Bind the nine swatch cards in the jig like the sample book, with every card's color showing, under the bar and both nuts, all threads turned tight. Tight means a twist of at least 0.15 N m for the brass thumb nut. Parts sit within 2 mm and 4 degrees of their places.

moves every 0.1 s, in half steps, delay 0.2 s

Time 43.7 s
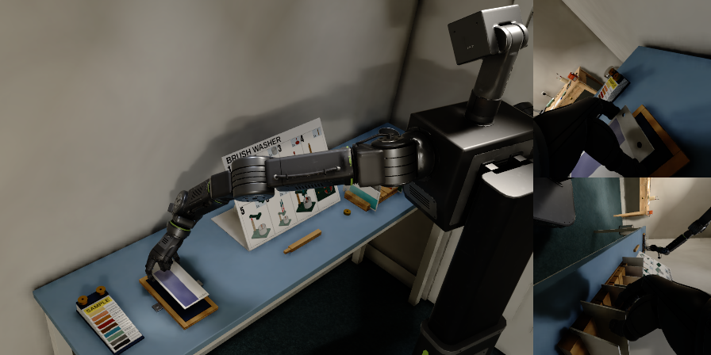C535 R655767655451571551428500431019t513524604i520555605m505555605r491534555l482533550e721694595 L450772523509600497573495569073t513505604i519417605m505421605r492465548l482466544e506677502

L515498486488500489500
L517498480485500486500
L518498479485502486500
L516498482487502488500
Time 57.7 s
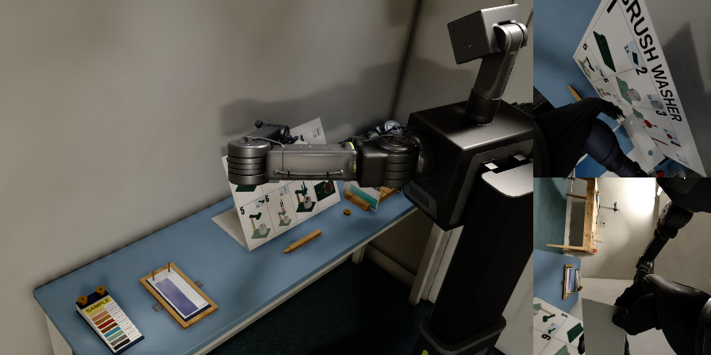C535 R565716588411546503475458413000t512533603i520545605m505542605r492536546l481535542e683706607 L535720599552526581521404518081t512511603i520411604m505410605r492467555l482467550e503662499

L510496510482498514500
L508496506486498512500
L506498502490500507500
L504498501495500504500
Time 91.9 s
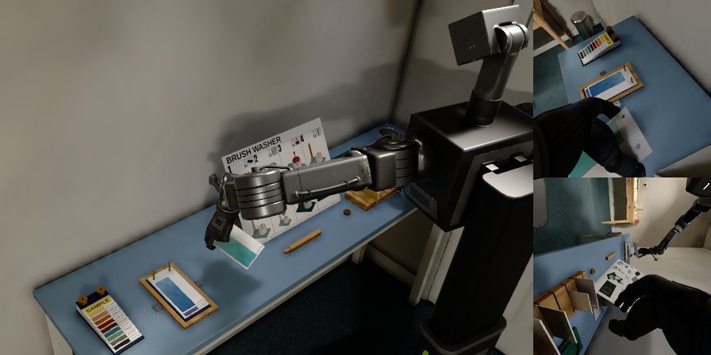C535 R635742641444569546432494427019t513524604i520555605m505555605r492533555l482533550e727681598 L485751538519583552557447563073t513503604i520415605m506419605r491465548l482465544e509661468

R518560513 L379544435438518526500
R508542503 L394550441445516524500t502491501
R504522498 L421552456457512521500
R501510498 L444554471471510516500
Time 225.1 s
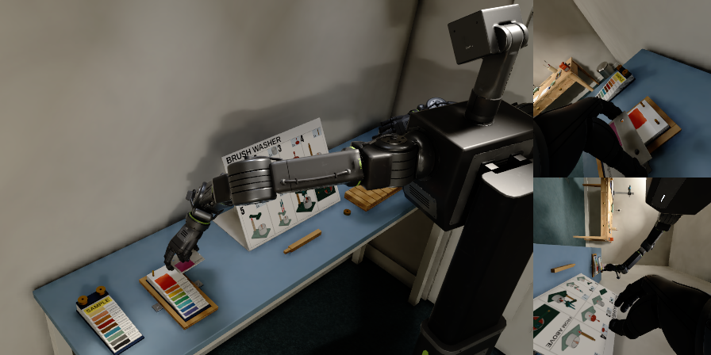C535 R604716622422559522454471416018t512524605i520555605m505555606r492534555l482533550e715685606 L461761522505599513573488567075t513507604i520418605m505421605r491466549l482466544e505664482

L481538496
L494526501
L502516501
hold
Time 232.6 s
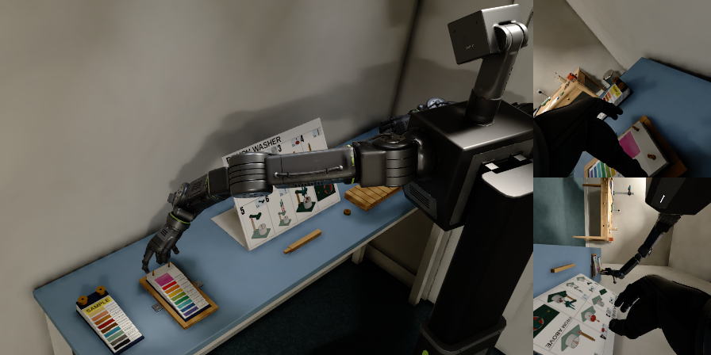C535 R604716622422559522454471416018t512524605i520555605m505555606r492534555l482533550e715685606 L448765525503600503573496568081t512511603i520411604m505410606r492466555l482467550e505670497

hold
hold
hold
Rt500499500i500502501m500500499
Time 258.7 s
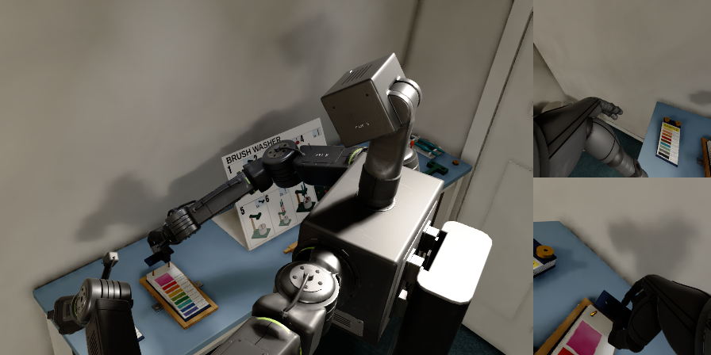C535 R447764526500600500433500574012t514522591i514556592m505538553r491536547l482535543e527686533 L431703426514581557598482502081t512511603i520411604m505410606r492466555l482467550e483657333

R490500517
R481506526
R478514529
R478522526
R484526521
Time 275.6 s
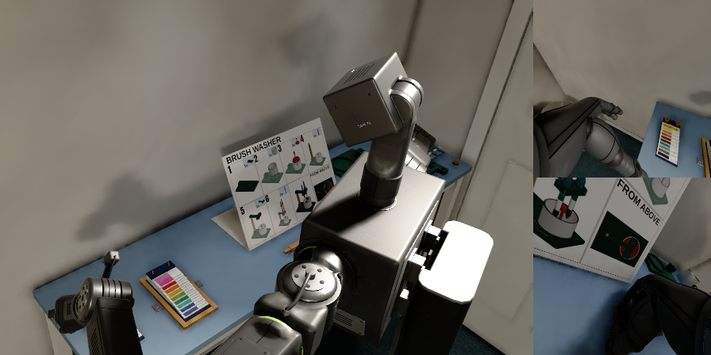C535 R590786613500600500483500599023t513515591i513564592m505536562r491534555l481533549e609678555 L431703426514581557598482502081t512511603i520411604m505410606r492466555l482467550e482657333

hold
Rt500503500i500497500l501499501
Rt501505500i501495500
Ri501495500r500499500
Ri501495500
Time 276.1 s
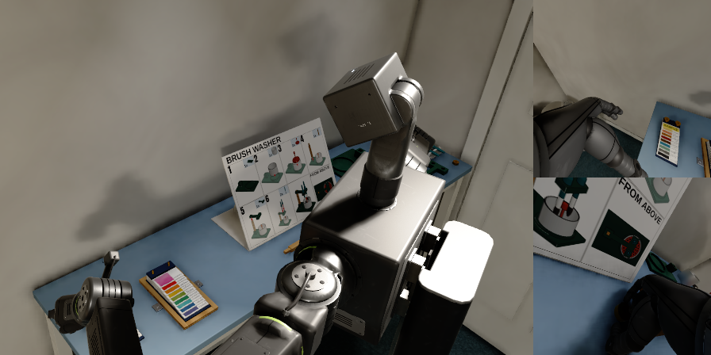C535 R590786613500600500483500599021t513516591i514562592m505536562r491534555l482533550e608678555 L431703426514581557598482502081t512511603i520411604m505410606r492466555l482467550e482657333

Rt500502500i500495500
Rt500502500i500495500
Rt500503500i500495500
Rt501503500i501495500
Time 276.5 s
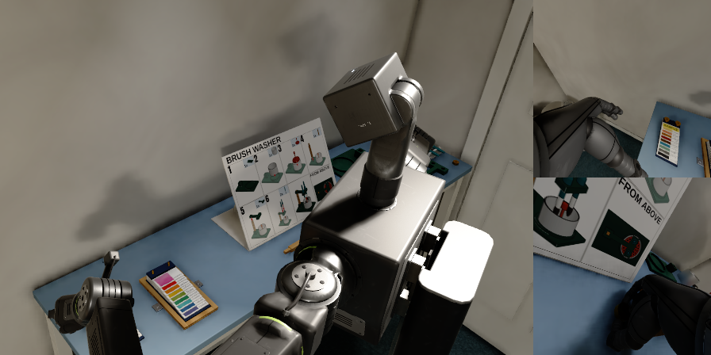C535 R590786613500600500483500599013t514520591i514556592m505536562r491533555l482533550e608678555 L431703426514581557598482502081t512511603i520411604m505410606r492466555l482467550e482657333

Rt500500499i500499499
Rt500503498i501497498m500500499r500500499l500500499
Rt500505497i501495496m500500497r500500497l501500498
Ri501495497
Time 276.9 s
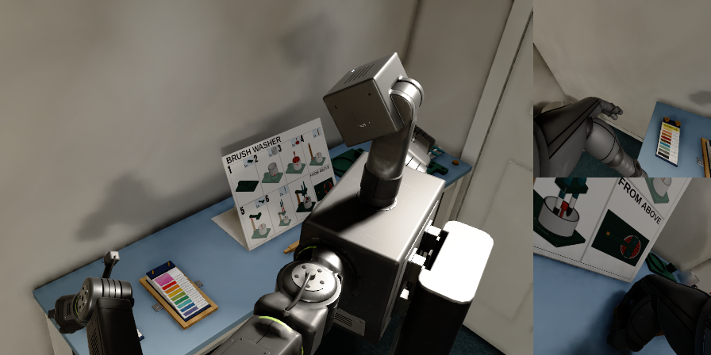C535 R590786613500600500483500599012t514521591i515554592m505536562r491533555l482533550e608678555 L431703426514581557598482502081t512511603i520411604m505410606r492466555l482467550e482657333

Rt500505499i501493498m500500497l501500498
Rm500500497r500500498l501500498
Ri501493498r500500498
Rt500505498m500500497r500500498l500500498
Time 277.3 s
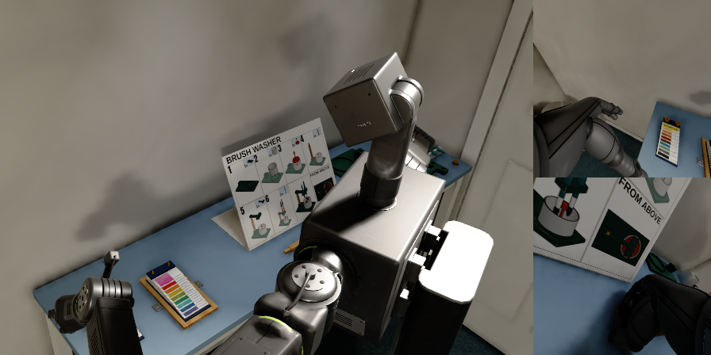C535 R590786613500600500483500599010t514523590i515554592m505536558r491533553l483533548e608678555 L431703426514581557598482502081t512511603i520411604m505410606r492466555l482467550e482657333

hold
Rm500500498r500500498l500500498
hold
Rm500501498r500501498l500501498
R501496498
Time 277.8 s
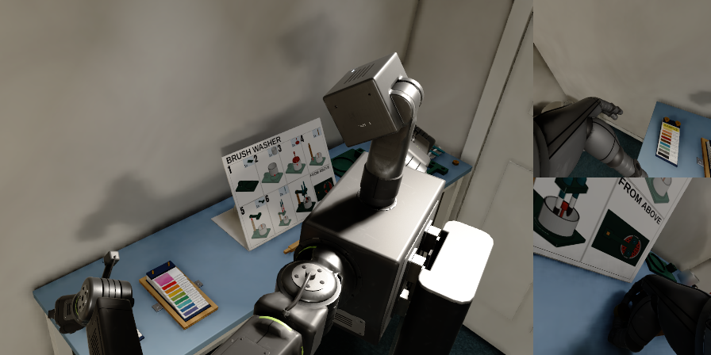C535 R590786613500600500483500599010t514523591i515553592m505536555r492533550l482533545e608678555 L431703426514581557598482502081t512511603i520411604m505410606r492466555l482467550e482657333

R501490498
R501480498
R496466495502498501500r500501499l500501499
R488452489502496501500
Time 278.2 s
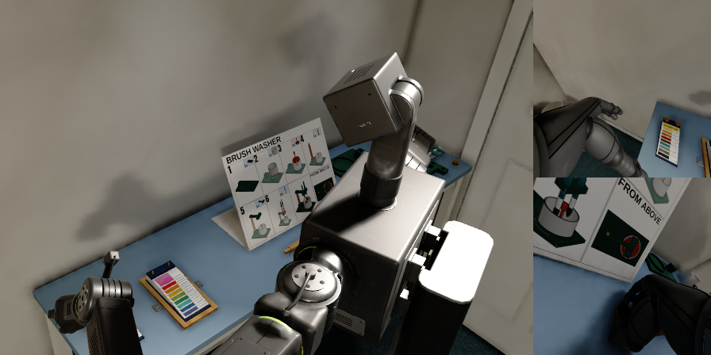C535 R590786613500600500483500599010t514523591i515553592m505537553r492534548l482534544e608678555 L431703426514581557598482502081t512511603i520411604m505410606r492466555l482467550e482657333

R470440473500488500500
R448434456500478500500
R422432434500466500500
R399434417499456502500r500501499l500501500
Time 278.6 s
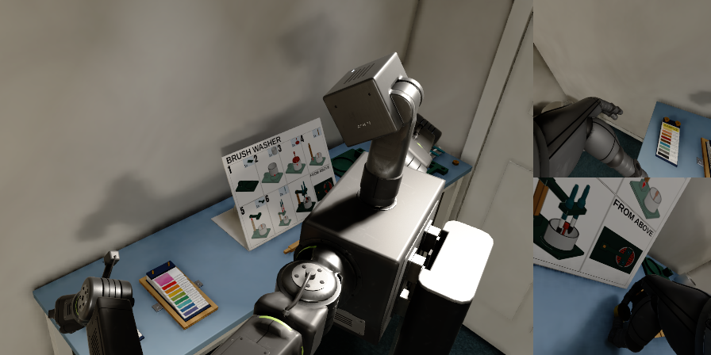C535 R588779611500600501480499598010t514523591i515553592m505537553r492535548l482534543e611671556 L431703426514581557598482502081t512511603i520411604m505410606r492466555l482467550e482657333

R383436406499450502500
R377438401499448502500
R377440398499448502500
R377440398499448502500
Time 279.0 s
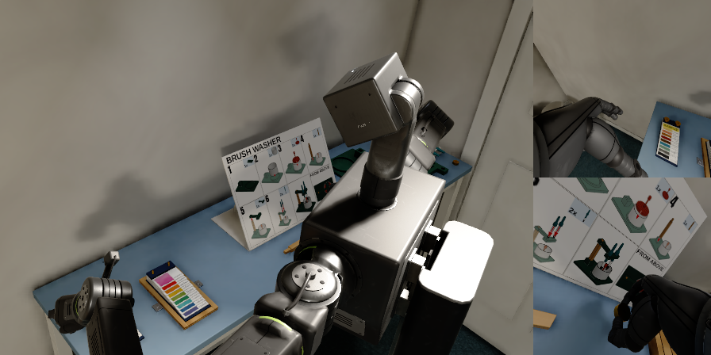C535 R573768599500600501459500591010t514523591i515553592m505537553r492536547l481535543e616662555 L431703426514581557598482502081t512511603i520411604m505410606r492466555l482467550e482657333

R374442398499448502500
R373444400499448502500
R369454405499452502500
R364468411499458502500
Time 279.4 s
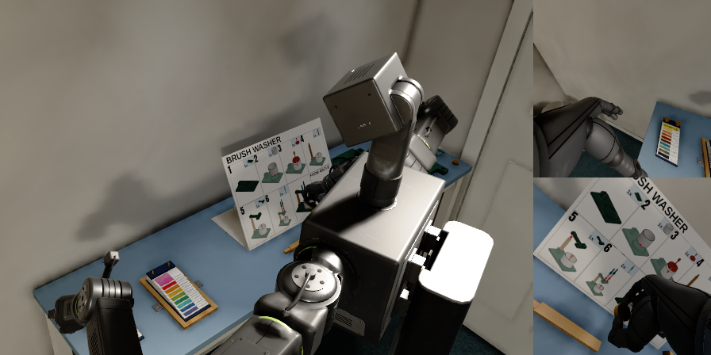C535 R553758582500600501434500576010t514523591i515553592m505537553r492536547l481535543e617659554 L431703426514581557598482502081t512511603i520411604m505410606r492466555l482467550e482657333

R358486419499466502500e433562523
R351502426499474502500e409574525
R347512431499480502500e390580520
R345516434500482500500e378578514
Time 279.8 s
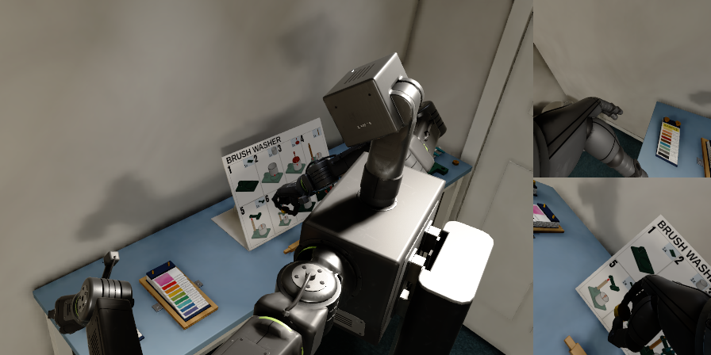C535 R530753567500600500418500557010t514523591i515553592m505537553r492536547l481535543e611665557 L431703426514581557598482502081t512511603i520411604m505410606r492466555l482467550e482657333

R345518434500484500500e370574503
R345518434502484501500e363568493
R346518432500484503500e359562482
R346518435500484503500e357554471
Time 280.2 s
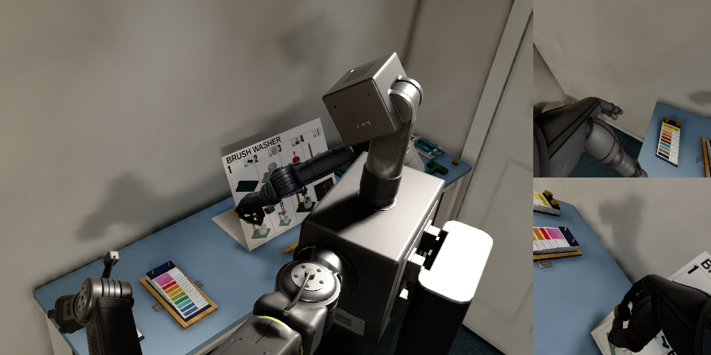C535 R507755557500600500412500548010t514523591i515553592m505537553r492536547l481535543e591678560 L431703426514581557598482502081t512511603i520411604m505410606r492466555l482467550e482657333

R346518435500484503500e355546460
R346520435502486501500e352538447
R346520435502486501500e352530434
R346520435502486501500e353522420
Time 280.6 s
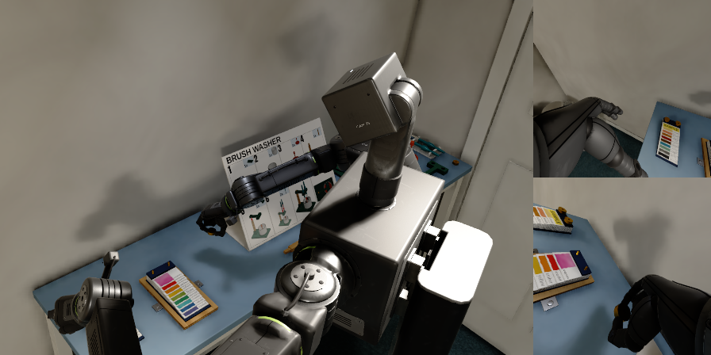C535 R477759545500600500408500538010t514523591i515553592m505537553r492536547l481535543e567688556 L431703426514581557598482502081t512511603i520411604m505410606r492466555l482467550e482657333

R359522442500486503500
R378526449500488503500
R409530465500490503500
R442534477
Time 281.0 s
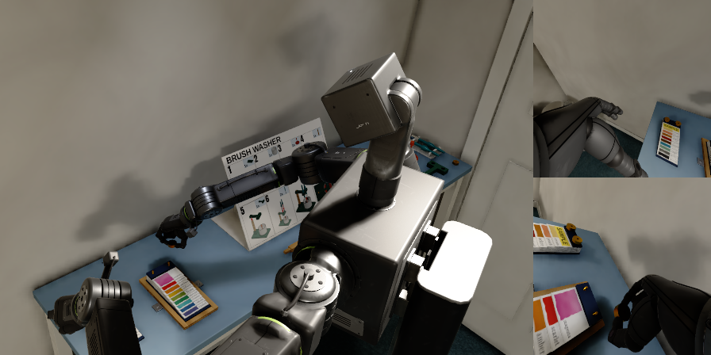C535 R451763534501600500405501530010t514523591i515553592m505537553r492536547l481535543e543692543 L431703426514581557598482502081t512511603i520411604m505410606r492466555l482467550e483657333

R471532488
R490526497
R500518503
hold
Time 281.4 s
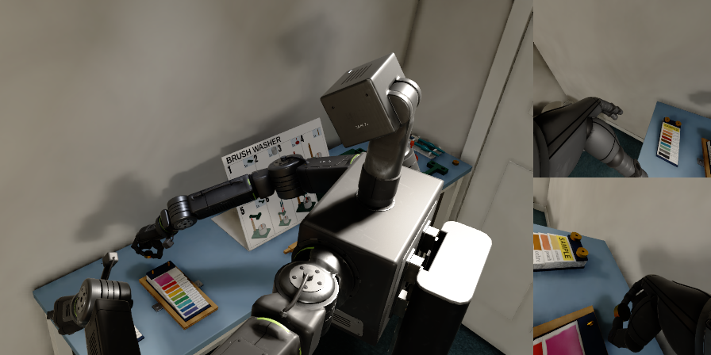C535 R438768528500600500403500526010t514523591i515553592m505537553r492536547l481535543e530694531 L431703426514581557598482502081t512511603i520411604m505410606r492466555l482467550e483657333

hold
hold
R503498500
hold
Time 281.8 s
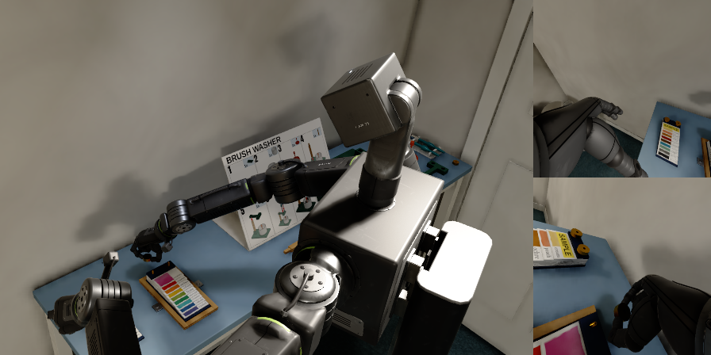C535 R438770529500600500403500526010t514523591i515553592m505537553r492536547l481535543e529695529 L431703426514581557598482502081t512511603i520411604m505410606r492466555l482467550e483657333

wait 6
R506498502
hold
hold
hold
hold
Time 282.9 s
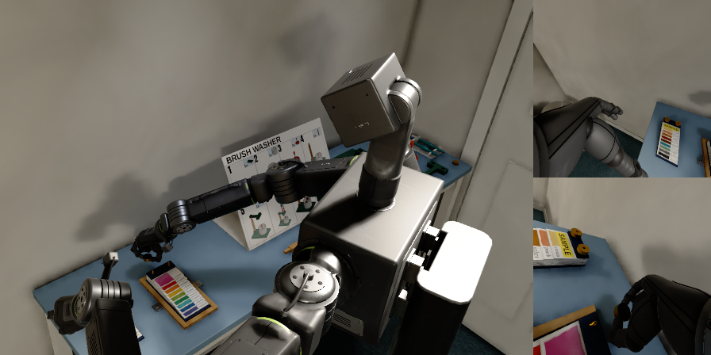C535 R438770529499600500403499526010t514523591i515553592m505537553r492536547l481535543e529695529 L431703426514581557598482502081t512511603i520411604m505410606r492466555l482467550e483657333

R505498496
R508498493
R514500485
R519502482
R521504476
R522506474
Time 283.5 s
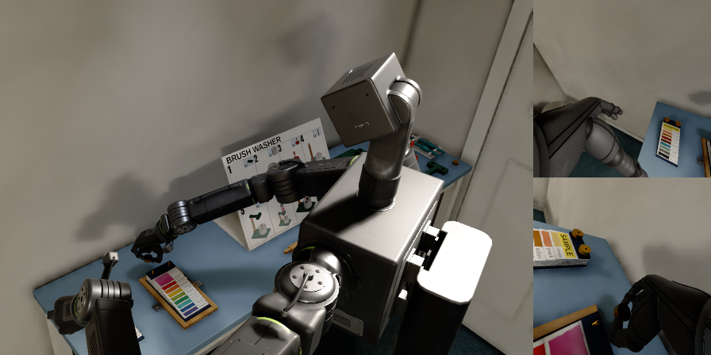C535 R439771528499600500403499526010t514523591i515553592m505537553r492536547l481535543e530695529 L431703426514581557598482502081t512511603i520411604m505410606r492466555l482467550e483657333

R520506477
R518506483
R511504488
R506504495
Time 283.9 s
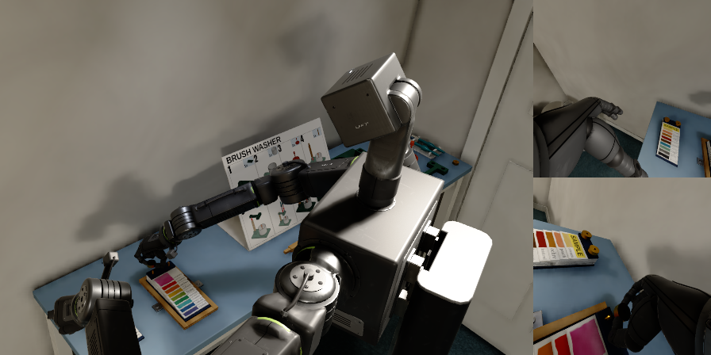C535 R442772524499600500403499526010t514523591i515553592m505537553r492536547l481535543e533697531 L431703426514581557598482502081t512511603i520411604m505410606r492466555l482467550e483657333

R504502498
hold
hold
hold
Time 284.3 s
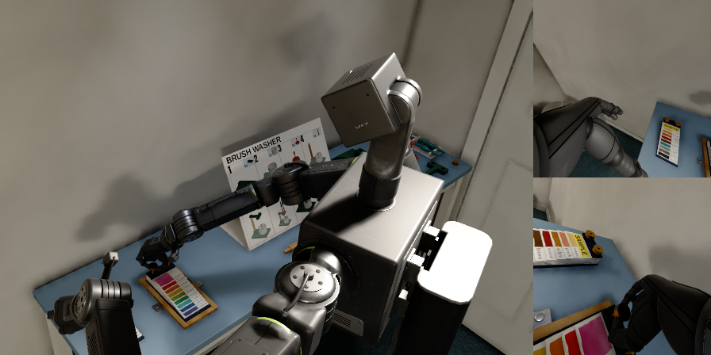C535 R443773522499600500403499526010t514523591i515553592m505537553r492536547l481535543e533698531 L431703426514581557598482502081t512511603i520411604m505410606r492466555l482467550e483657333

R503500500
R503504500
R503508500
R503508500
R503508502
R503508502
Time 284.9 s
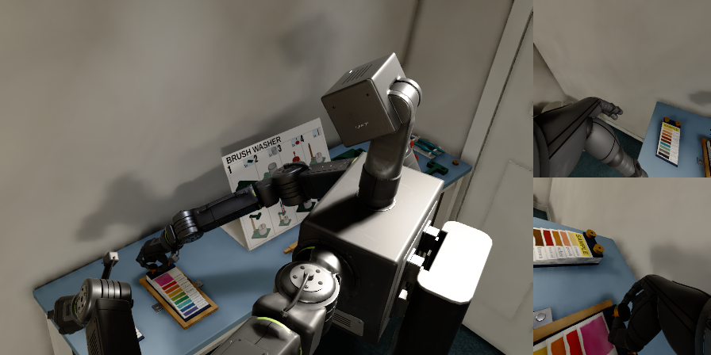C535 R443773522500600500403500526010t514523591i515553592m505537553r492536547l481535543e533698530 L431703426514581557598482502081t512511603i520411604m505410606r492466555l482467550e483657333

R503508502
R503510500
hold
R503498500
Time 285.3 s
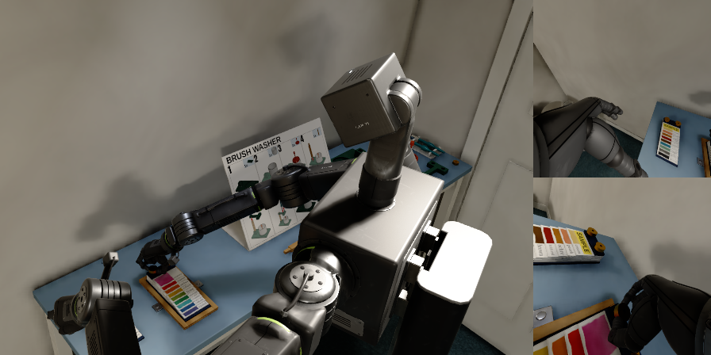C535 R443775522500600500403500526010t514523591i515554592m505537553r492536547l481535543e533699529 L431703426514581557598482502081t512511603i520411604m505410606r492466555l482467550e483657333

hold
hold
hold
hold
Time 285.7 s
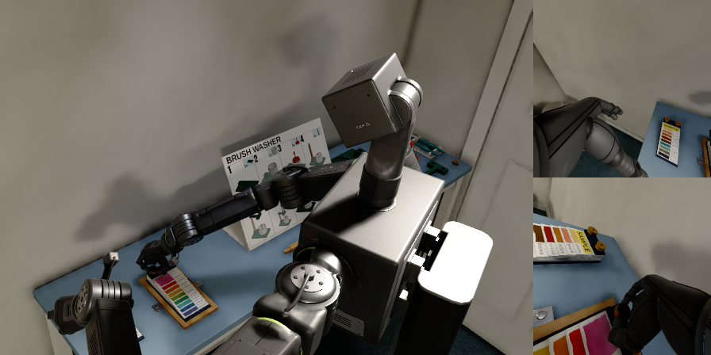C535 R443776522499600500403499526010t515523591i515553592m505537553r492536547l481535543e533699529 L431703426514581557598482502081t512511603i520411604m505410606r492466555l482467550e483657333

hold
Rt501507498
Rt500502499i500500499m500500501r500500501l500500501
Rt500497500i500505500m500500502r500499502
Rt498497500i502504500m500500503l500499502
R502498501t494498500i507502500r500499502
Rt490501500i510498500m500500502l501499502
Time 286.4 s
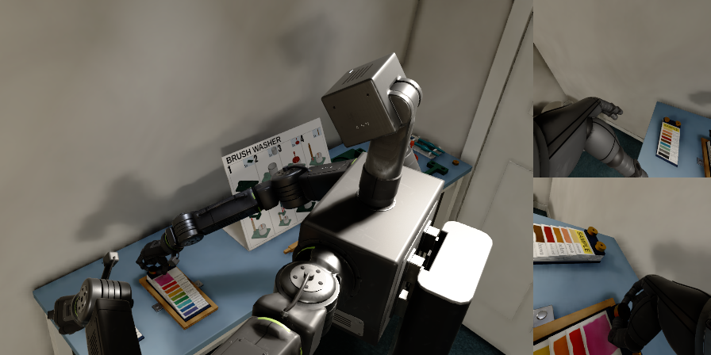C535 R443775522499600500403499526011t515522591i515555592m505537554r492536548l481535543e533699529 L431703426514581557598482502081t512511603i520411604m505410606r492466555l482467550e483657333

Rt489503500i510496500r500500502
Rt493504500i505495500m500500501
Rt499507499i500493499m500500501
Rt505509498i496491497m500500501l500500501
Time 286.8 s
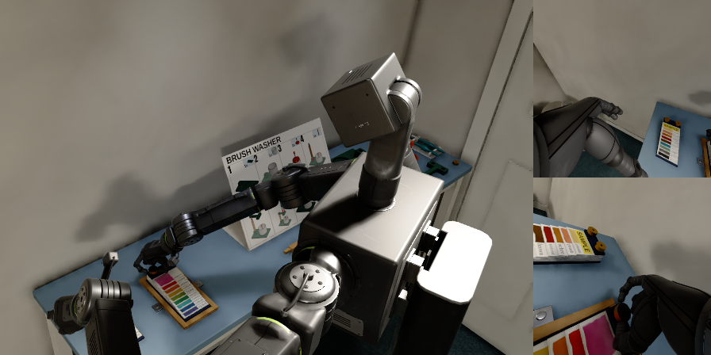C535 R443775522500600500403500526013t505521591i524556592m505537557r492535550l482534545e533699529 L431703426514581557598482502081t512511603i520411604m505410606r492466555l482467550e483657333

Rt506510498i495491497m500500501
Rt507507499i496494498r500500501
Rt507506498m500500501
Ri495495497
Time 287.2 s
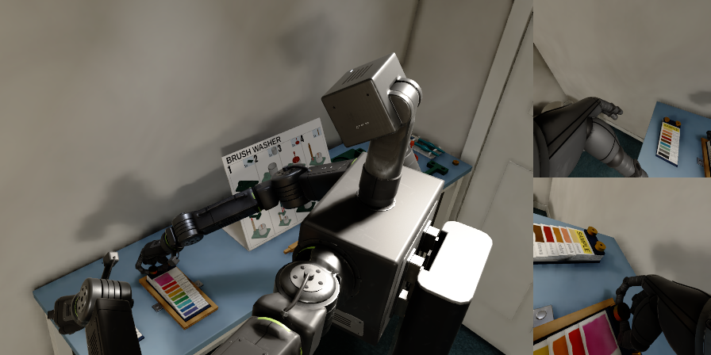C535 R443775522499600500403499526004t504526591i525549591m505537558r492535551l482534546e533699529 L431703426514581557598482502081t512511603i520411604m505410606r492466555l482467550e483657333

Rt508505497i495495497
Rt508506497i494495497
Rt509506497i495495497
Rt508507496i495494496
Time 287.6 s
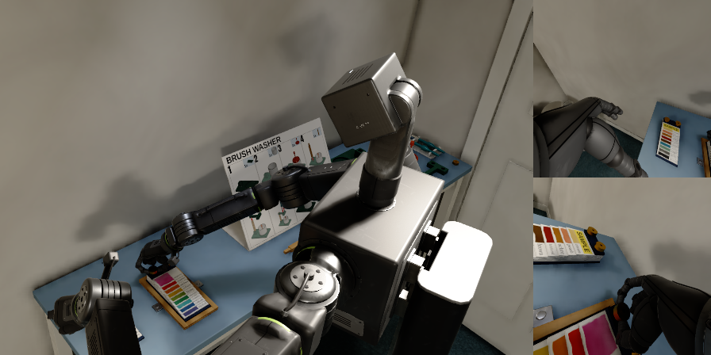C535 R443775522499600500403499526006t506525591i522551592m505537559r492535552l482534547e533699529 L431703426514581557598482502081t512511603i520411604m505410606r492466555l482467550e483657333

Rt507507496
Ri499492497
Rt502499499i499501500
Rt502497499i500504500
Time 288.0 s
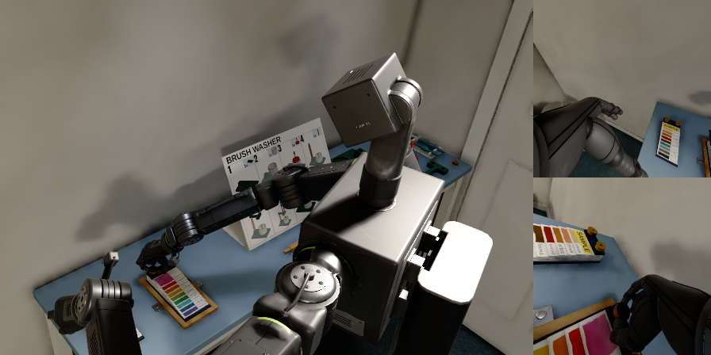C535 R443775522499600500403499526009t514524591i515554592m505537559r492535552l482534547e533699529 L431703426514581557598482502081t512511603i520411604m505410606r492466555l482467550e483657333

Rt501497500
Rt496498500i504503500
Rt490500500i509500500
Rt487502500i512497500
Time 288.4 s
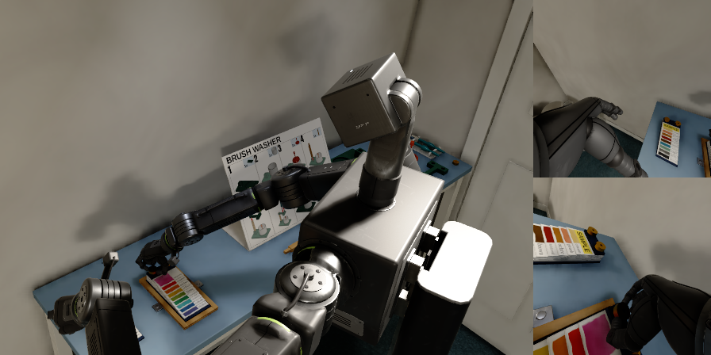C535 R443775522499600500403499526013t516521591i514557592m505537559r492535552l482534547e533699529 L431703426514581557598482502081t512511603i520411604m505410606r492466555l482467550e483657333

Rt490504500i508495500
Rt496506499i502494499
Rt503508499i497491498
Rt506509498i495491497
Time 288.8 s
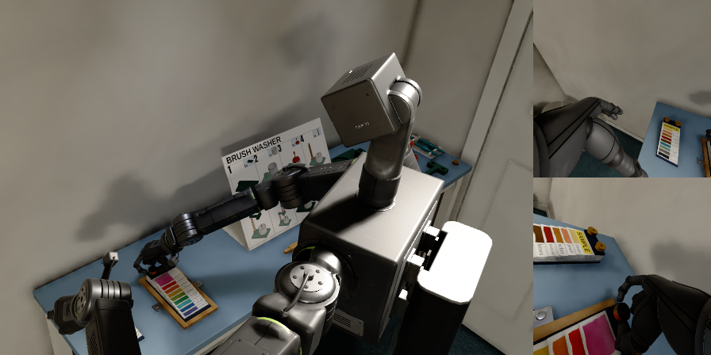C535 R443775522499600500403499526012t504522591i526555592m505537559r492535552l482534547e533699529 L431703426514581557598482502081t512511603i520411604m505410606r492466555l482467550e483657333

Rt507506499
Ri496494497
Rt507505498i496495497
Rt508505498i495495497
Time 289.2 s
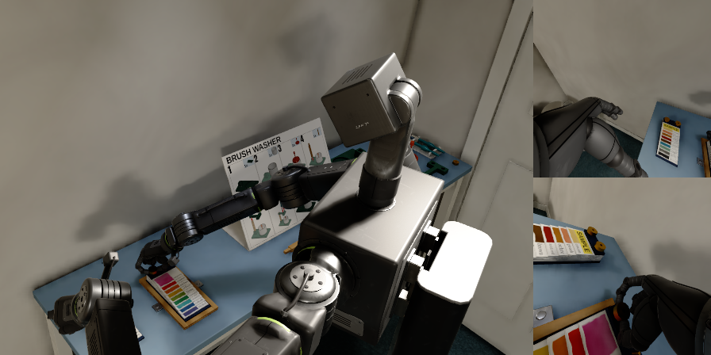C535 R443775522499600500403499526004t504526591i524550592m505537559r492535552l482534547e533699529 L431703426514581557598482502081t512511603i520411604m505410606r492466555l482467550e483657333

Rt508505497i494495497
Rt508506497i494495497
Rt508506497
Rt507507497i497493497
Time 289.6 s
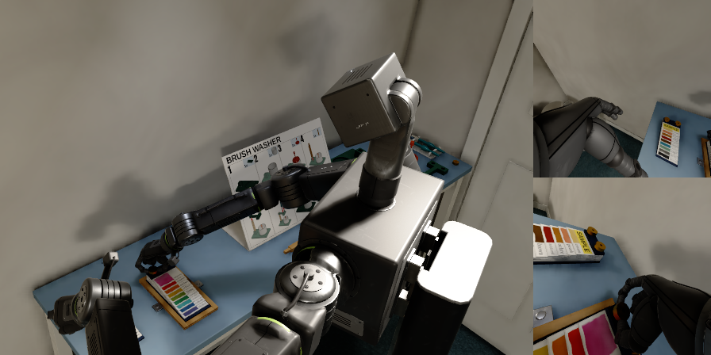C535 R443775522499600500403500526007t507525591i522551592m505537559r492535552l482534547e533699529 L431703426514581557598482502081t512511603i520411604m505410606r492466555l482467550e483657333

Rt506507497
Rt503499499i498500499
Rt503498499i499503499
Rt501497499i499504499
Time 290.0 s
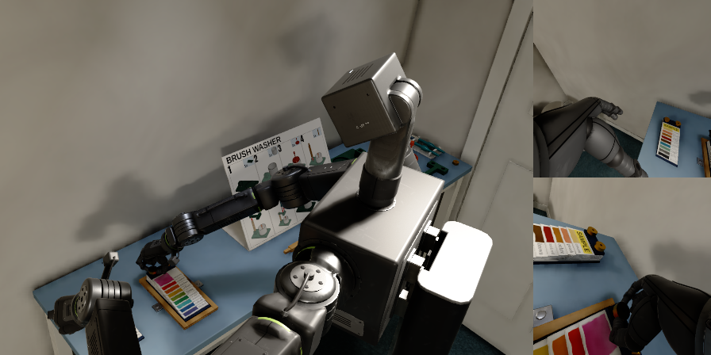C535 R443775522499600500403499526009t513524591i516554592m505537559r492535552l482534547e533699529 L431703426514581557598482502081t512511603i520411604m505410606r492466555l482467550e483657333

Rt498498500i502503500
Rt492499500i507501500
Rt488502500i511498500
Rt488503500i510496500
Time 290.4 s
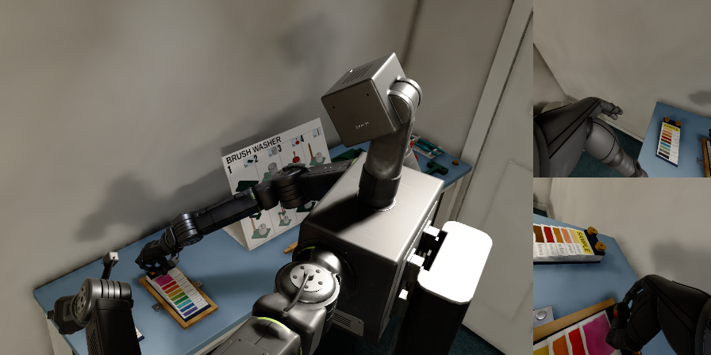C535 R443775522499600500403499526014t515520591i514557592m505537559r492535552l482534547e533699529 L431703426514581557598482502081t512511603i520411604m505410606r492466555l482467550e483657333

Rt494505500i505494500
Rt500507499i499492499
Rt505509498i495491497
Rt507507498i495492497
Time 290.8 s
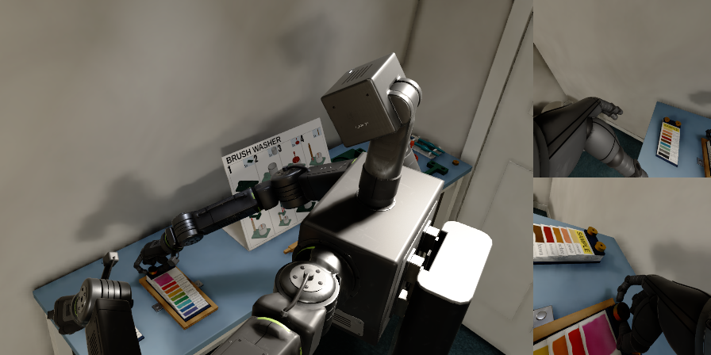C535 R443775522499600500403499526010t503523591i526554592m505537559r492535552l482534547e533699529 L431703426514581557598482502081t512511603i520411604m505410606r492466555l482467550e483657333

hold
Rt507505498i496494497
Rt507505498i495495497
Rt508505498i495495497
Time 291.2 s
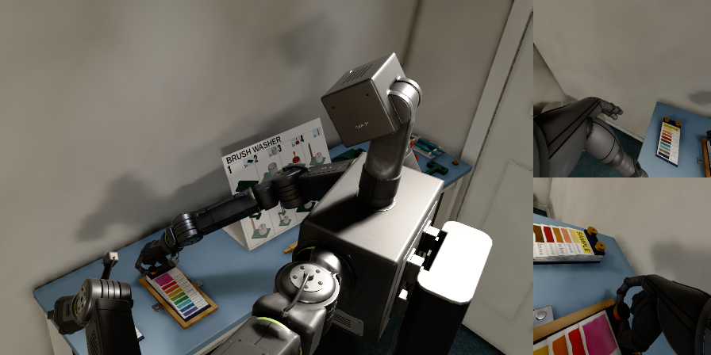C535 R443775522499600500403499526005t505526591i524550592m505537559r492535552l482534547e533699529 L431703426514581557598482502081t512511603i520411604m505410606r492466555l482467550e483657333

Rt508506498i495495497
Rt508506497i495494497
Rt508506497
hold
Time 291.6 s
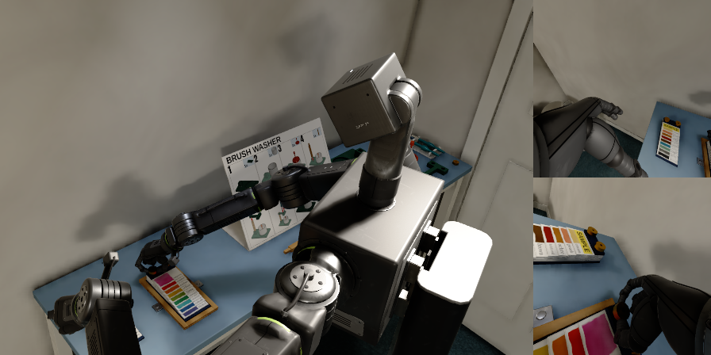C535 R443775522499600500403499526008t509525591i520553592m505537559r492535552l482534547e533699529 L431703426514581557598482502081t512511603i520411604m505410606r492466555l482467550e483657333

Rt503499499i498499499
Rt502498499i499502499
Rt502497500i499504500
Rt500498500i501503500
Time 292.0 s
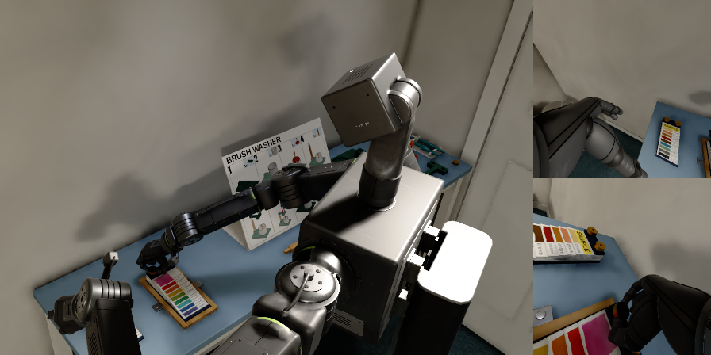C535 R443775522499600500403499526010t515523591i515554592m505537559r492535552l482534547e533699529 L431703426514581557598482502081t512511603i520411604m505410606r492466555l482467550e483657333

Rt495499500i505502500
Rt489501500i510499500
Rt487502500i511496500
Rt491504500i507495500
